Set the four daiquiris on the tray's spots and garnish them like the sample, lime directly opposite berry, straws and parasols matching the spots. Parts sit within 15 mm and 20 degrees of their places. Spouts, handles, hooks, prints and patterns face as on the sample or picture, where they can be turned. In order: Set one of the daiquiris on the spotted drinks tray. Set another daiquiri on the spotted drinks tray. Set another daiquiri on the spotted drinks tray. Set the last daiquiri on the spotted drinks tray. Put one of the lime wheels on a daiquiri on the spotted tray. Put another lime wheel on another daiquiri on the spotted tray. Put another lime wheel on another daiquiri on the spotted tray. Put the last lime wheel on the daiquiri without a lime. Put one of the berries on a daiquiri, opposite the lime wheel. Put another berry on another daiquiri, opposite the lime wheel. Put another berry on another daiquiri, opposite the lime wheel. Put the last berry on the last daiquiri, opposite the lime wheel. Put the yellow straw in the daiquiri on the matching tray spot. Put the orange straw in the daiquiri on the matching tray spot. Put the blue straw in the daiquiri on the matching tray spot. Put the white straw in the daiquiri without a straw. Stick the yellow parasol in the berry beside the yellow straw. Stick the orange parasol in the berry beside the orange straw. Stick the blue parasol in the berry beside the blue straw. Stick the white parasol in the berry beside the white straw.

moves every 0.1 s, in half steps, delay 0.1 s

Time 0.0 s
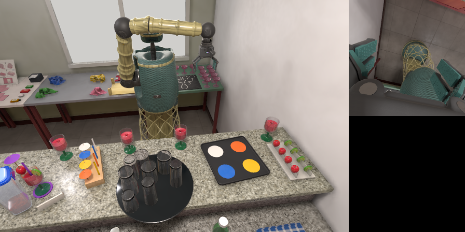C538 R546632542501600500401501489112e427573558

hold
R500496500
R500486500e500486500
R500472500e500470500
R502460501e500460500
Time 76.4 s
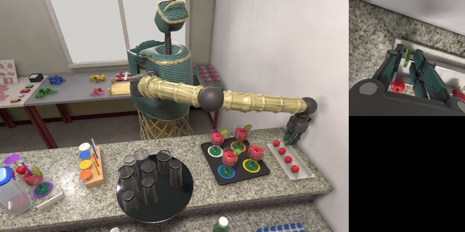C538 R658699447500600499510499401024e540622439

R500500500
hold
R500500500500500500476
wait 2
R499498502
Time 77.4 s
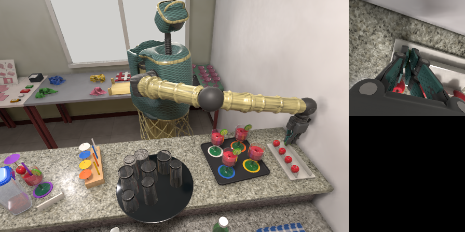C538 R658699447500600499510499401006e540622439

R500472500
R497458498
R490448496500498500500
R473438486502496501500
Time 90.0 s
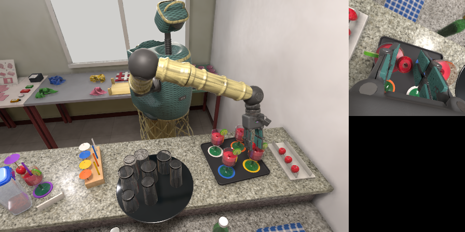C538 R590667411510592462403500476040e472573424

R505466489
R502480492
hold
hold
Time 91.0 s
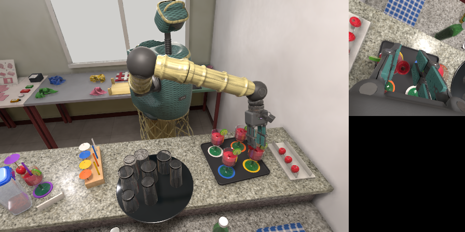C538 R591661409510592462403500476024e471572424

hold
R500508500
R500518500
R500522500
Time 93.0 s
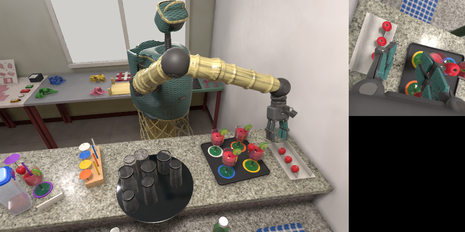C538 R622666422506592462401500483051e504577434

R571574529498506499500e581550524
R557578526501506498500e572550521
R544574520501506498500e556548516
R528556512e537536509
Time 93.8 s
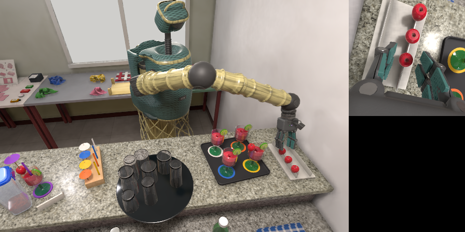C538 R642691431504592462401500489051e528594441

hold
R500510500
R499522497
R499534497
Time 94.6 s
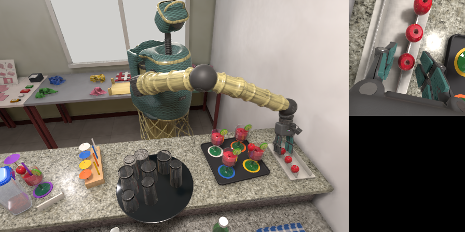C538 R642699430504592462401500489051e530598440

hold
hold
hold
R500500500500500500479
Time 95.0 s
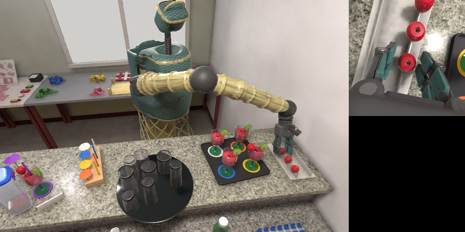C538 R642701430504592462401500489051e530599440

hold
hold
hold
R500498500
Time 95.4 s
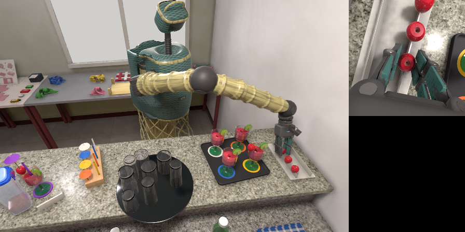C538 R642701430504592462401500489031e530599440

R500486500
R499470502
R493450503e483472501
R482436506500498500500e472462497
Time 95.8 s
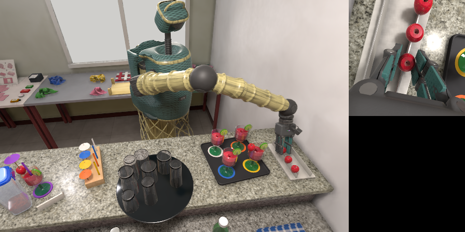C538 R642698430504592462401500489031e530597440

R459428510500496500500e453448492
R438428516500494500500e436438489
R424434521500494500500e427436488
R414444525500494500500e423438488
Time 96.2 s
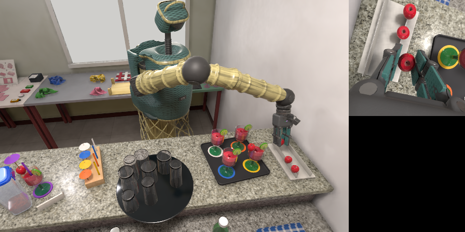C538 R633683433506592462401500486031e520586439

R412450526499494502500e420442489
R412454526501496503500e420448489
R409456526502496501500e416452491
R406460527502494501500e414456492
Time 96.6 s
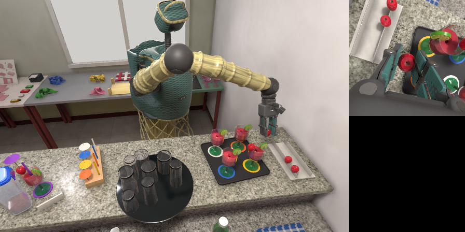C538 R615671438508592461402500482031e502572437

R403464528501494503500e413460493
R403470528501494503500e417466494
R412484526e424474493
R423496523502496501500e436482494
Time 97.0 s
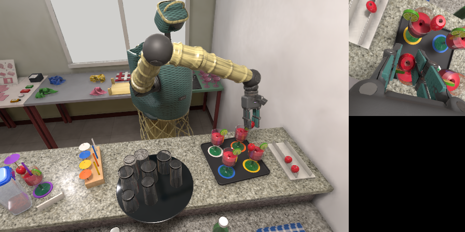C538 R594663444509592462403500477031e483563435

R446512516e461494495
R470518510e484500495
R489514503e498504496
R499506502e501502498
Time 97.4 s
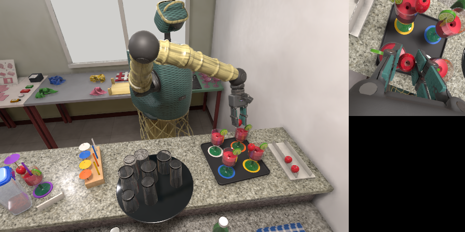C538 R581664448510592462403501475031e473561434

hold
hold
R498506499499504502500
R497516498499506502500
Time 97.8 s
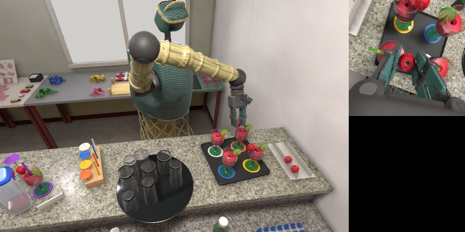C538 R581665448510592462403500475031e473561434

R498520499500506500500
R499520502
R499520502
R499516502e506510494
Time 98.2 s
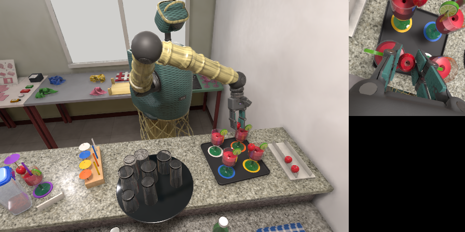C538 R581669448508592462402500479031e475561435

R500510500
R500504500
hold
hold
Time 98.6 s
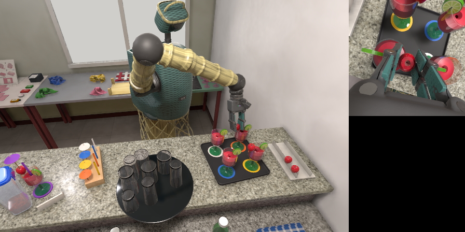C538 R581672448508592462402500479031e476563434

hold
R500500500500500500510
hold
hold
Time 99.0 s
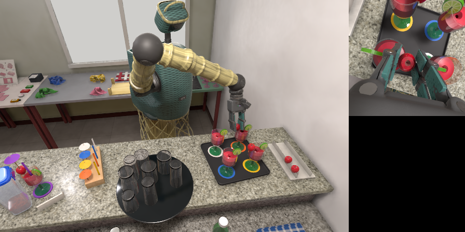C538 R580672448508592462402500479038e476563434

hold
R503494499
R503484495
R504472490
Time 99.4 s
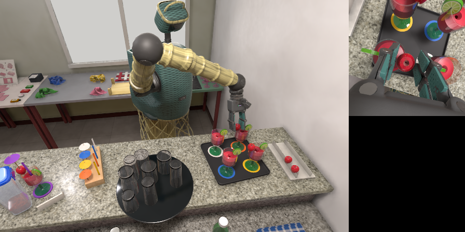C538 R581671448508592462402500479041e476563434

R504460486e483492501
R505458484e482494498
R504468486e486496501
R502482492e492496502
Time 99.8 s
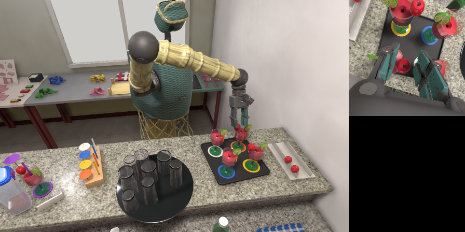C538 R581663445508592462402500479041e472561434

R501492498e497498501
hold
hold
R500500500
hold
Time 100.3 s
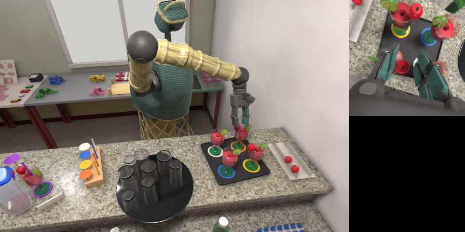C538 R582661444508592462402500479041e471561434

R500500500500500500471
hold
hold
hold
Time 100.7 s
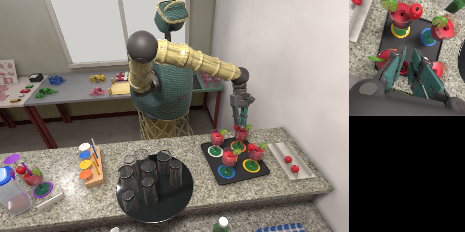C538 R582661444508592462402500479012e471561434

R502504501
R502514501
R500522500
R500524500
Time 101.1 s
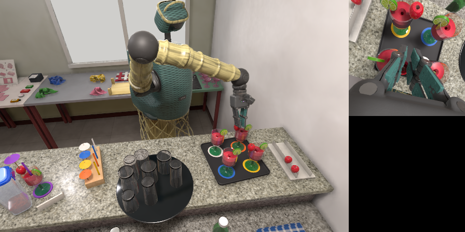C538 R582663444508592462402500479012e472561434

R500518500
hold
hold
hold
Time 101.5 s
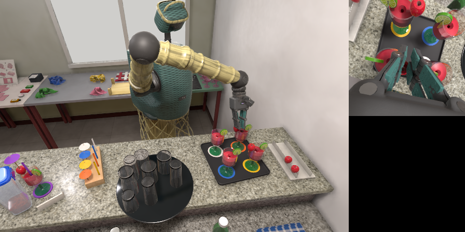C538 R582665444508592462402500479012e473561434

R503488499500500500539e496500500
R507470497e493496503
R528462489e509496505
R552470480500502500500e532504505
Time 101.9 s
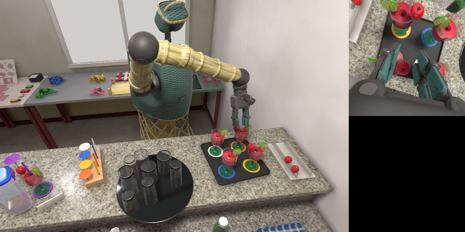C538 R583661443508592462402500479048e472561434

R578488468499504502500e558516505
R592504460497504501500e575526504
R599516457498504499500e581534502
R595522460499504497500e582538504
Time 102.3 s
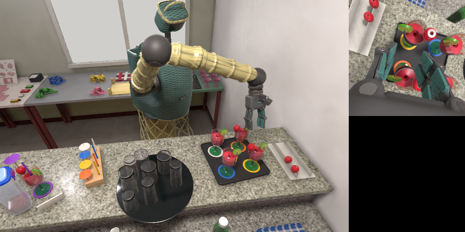C538 R600660435507592462402499482051e484565435

R592528460498504499500e582542504
R591534459498504499500e581546505
R590544461498504499500e580552507
R586552463499504497500e578558506
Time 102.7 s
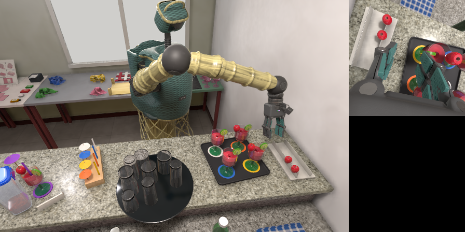C538 R620666426505592461401499485051e502574436

R579560466499504497500e576562507
R573566469498504499500e573566507
R562570475498504499500e563564508
R550568479e550556507
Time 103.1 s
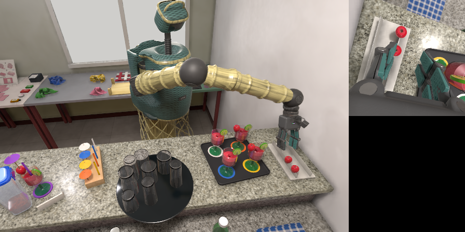C538 R637680419503592462401499489051e519588437

R532554487e533542504
R514536492e519526500
R504518498
hold
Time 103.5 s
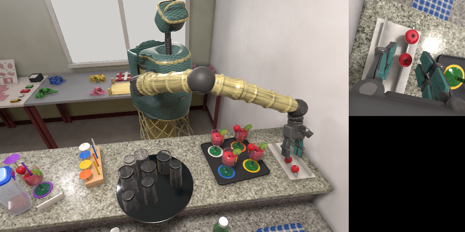C538 R643690416503592461401499489051e528598438

hold
R497510501
R497522498
R498534499
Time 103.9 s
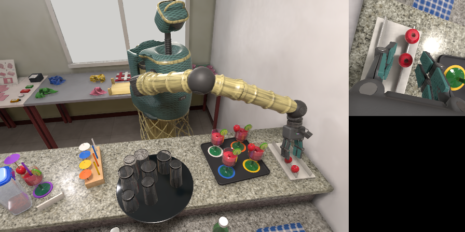C538 R643692416504592461401500489051e528598438

R500538500
R501534503e506520494
R499524502
R498512499500502500500
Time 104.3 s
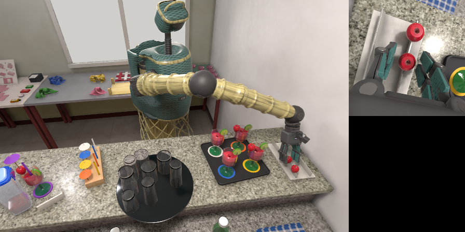C538 R643700416504592461401499489051e529602437

hold
hold
hold
R500500500500500500479
hold
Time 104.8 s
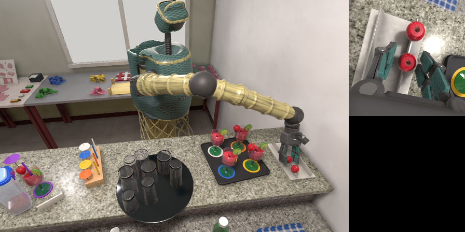C538 R643701416503592461401499490051e530603437

hold
hold
R499492502
R499478502
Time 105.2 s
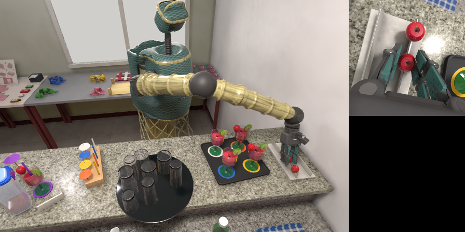C538 R643701416503592461401500490032e530603437

R499460502
R497440501e485472502
R488424497500498500500e473462498
R476412497e460450497
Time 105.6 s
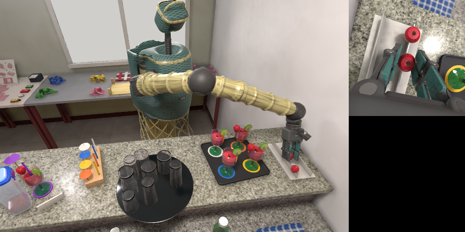C538 R643692416504592461400500490031e528598438

R461406495500496500500e447444491
R445412494500496500500e436442486
R433422491500496500500e426442483
R425432489e417446482
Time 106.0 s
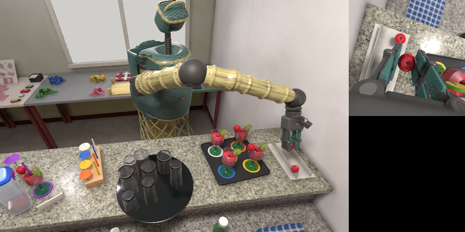C538 R634673415505592461401500487031e516586436

R416444488502496501500e414452480
R409454488502496501500e406458477
R402464487502496501500e403464478
R400476488e402470480
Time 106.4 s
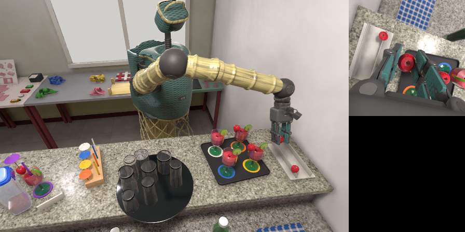C538 R616660413507592461401501484031e497575431

R398488487499496502500e400478479
R398498487499496502500e400484479
R397504488502496501500e400490479
R397510488e399496481
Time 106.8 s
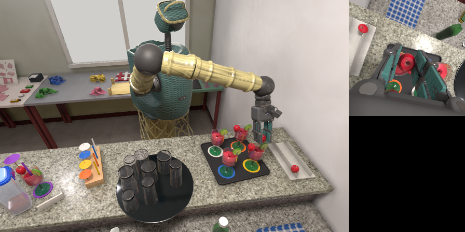C538 R594657410508592461402500481031e474570427

R398514487502498501500e402502484
R398518487501496503500e402508484
R404520488501496503500e405510486
R415522490502498501500e417512489
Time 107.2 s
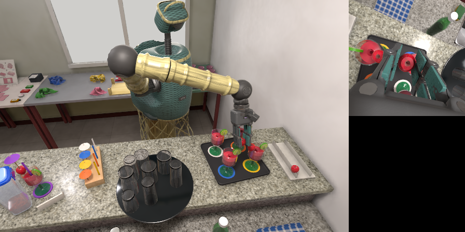C538 R571659407509592462403501478031e452570423

R433522491e434512493
R457522497e461512495
R479518499499500502500
R496508500
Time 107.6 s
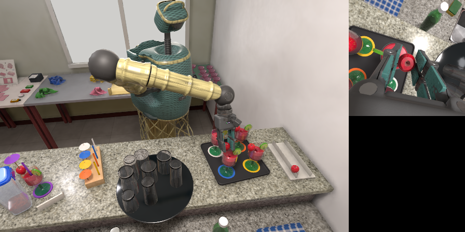C538 R556664406510592462403501477031e437573422

hold
hold
hold
R497506501500502500500
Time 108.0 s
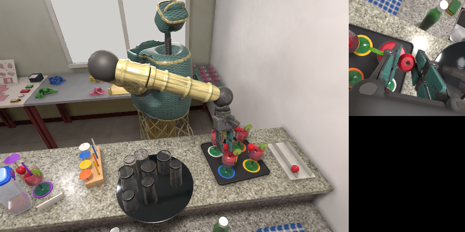C538 R555665406510592462403500477031e436573422

R497514501500506500500
R497520501
R500522500500502500500
R500520500
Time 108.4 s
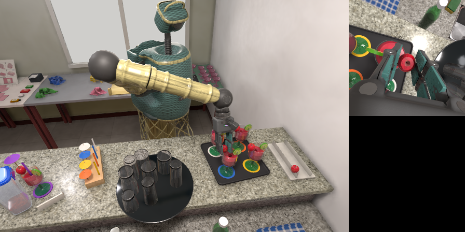C538 R554668406508592462402500479031e437573421

R499516502
R501508503
hold
hold
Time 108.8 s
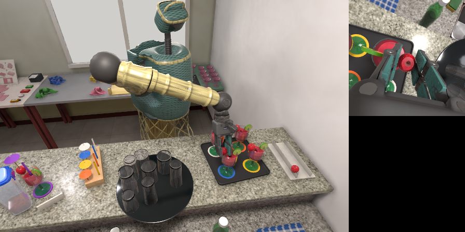C538 R554672406509592462402501479031e438574421

R500500500
R500500500500500500510
hold
hold
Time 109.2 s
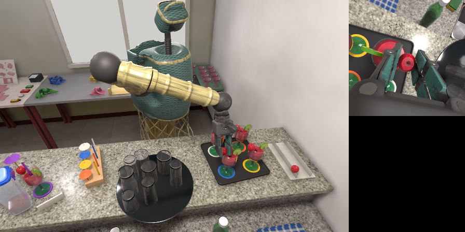C538 R554672406508592462402500480034e438574421

hold
R502498501
R502490497
R502478492e494500499
R505464489e492498502
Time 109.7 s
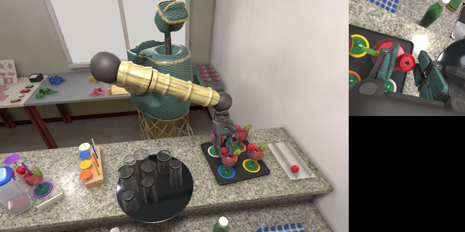C538 R555671405508592462402500480041e438574421

R505458484e491492506
R505462484e494492506
R504472490e498496503
R503486495
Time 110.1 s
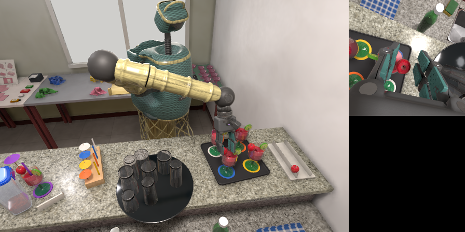C538 R555663402508592462402501480041e436573422

hold
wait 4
R502500501
hold
hold
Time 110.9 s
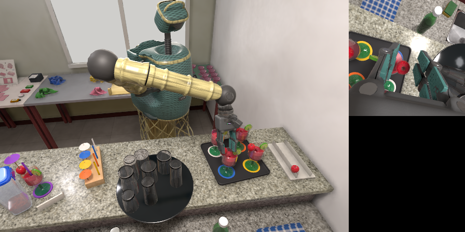C538 R556661401508592462402501480041e436572422

R501500503500500500471
hold
R500500500
hold
hold
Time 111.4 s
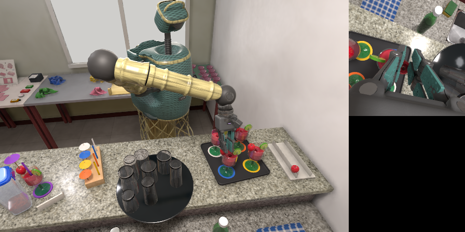C538 R556661401509592462402501480012e436572422

R501510503
R501518503
R502522501
R500522500
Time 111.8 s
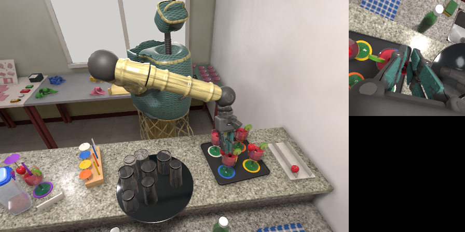C538 R556663402509592462402501480012e437573422

R499516502
hold
hold
R503488499500500500539
